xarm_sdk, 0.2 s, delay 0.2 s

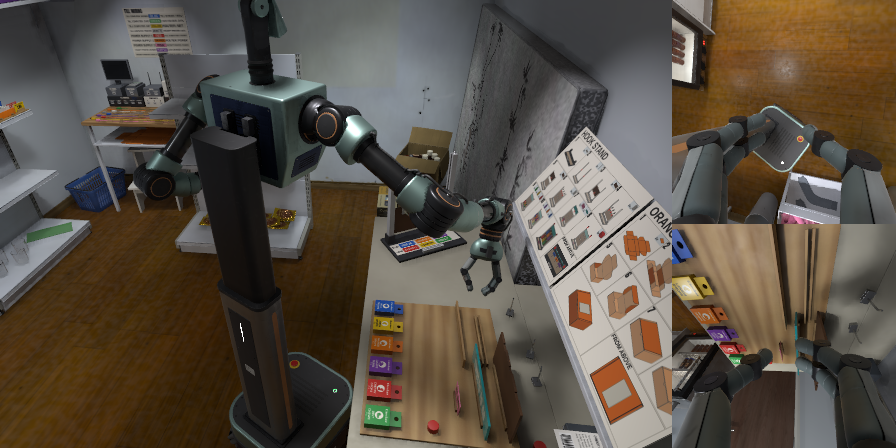R 243 -602 1018, -43 -9 -90, 43 -90 -12, 24, tips 0 -21 145, 12 20 147, -12 20 147. L 53 292 971, -34 14 -93, 82 52 -22, 39, tips 0 29 146, 12 -28 146, -12 -28 147. Base. Camera -751 -876 1878, 65 52 -55, 61 -79 -3
right.set_servo_cartesian([243.3, -601.7, 1018.3, -172.2, 25.2, 28.9])
right.set_gripper_position(164)
right.move_thumb(0.0, -21.3, 145.3)
right.move_index(11.5, 20.1, 146.6)
right.move_middle(-11.5, 20.1, 146.8)
left.set_servo_cartesian([52.8, 292.1, 971.0, -166.8, -17.0, 118.6])
left.set_gripper_position(266)
left.move_thumb(0.0, 28.7, 145.7)
left.move_index(11.5, -27.6, 146.2)
left.move_middle(-11.5, -28.2, 146.8)
base.move(0.0, 0.0, 0.0)

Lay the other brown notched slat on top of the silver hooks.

right.set_servo_cartesian([242.1, -602.0, 1018.4, -172.2, 25.2, 28.9])
right.set_gripper_position(163)
right.move_thumb(0.0, -21.4, 145.3)
right.move_index(11.5, 20.0, 146.6)
right.move_middle(-11.5, 20.0, 146.9)
left.set_servo_cartesian([51.7, 291.8, 971.1, -166.8, -17.0, 118.6])
left.set_gripper_position(267)
left.move_index(11.5, -28.0, 146.2)
left.move_middle(-11.5, -28.1, 146.9)
base.move(-94.6, -54.2, 0.1)
